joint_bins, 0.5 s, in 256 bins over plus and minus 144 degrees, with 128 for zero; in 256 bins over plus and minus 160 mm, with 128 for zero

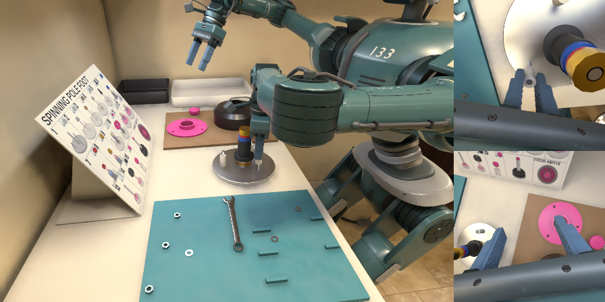R joints 132 71 -114 112 -80 71 15, 476 -300 266, 46 21 -86, 42 -91 0, 71. L joints 94 8 -98 109 -89 82 79, 329 -44 82, 1 0 -100, -36 -93 0, 17. Torso joints 359. Base. Camera 517 580 477, -14 -85 -52, -99 16 0

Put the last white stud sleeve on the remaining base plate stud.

128 128 128 128 128 128 128 165 125 128 125 127 125 126 128 0 128 128 128 128
